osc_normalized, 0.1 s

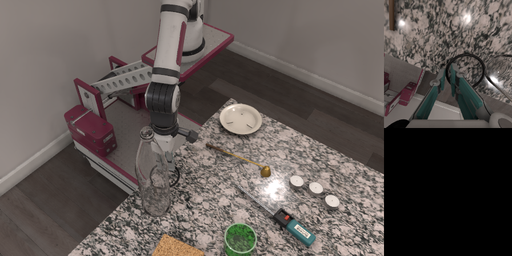R 560 -455 949, 0 0 -100, 42 -91 0, 11. Camera 986 -895 1752, -41 54 -74, 79 61 0

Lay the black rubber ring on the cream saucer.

[-0.002, 0.007, 0.021, 0.000, 0.000, 0.000, 0.99]
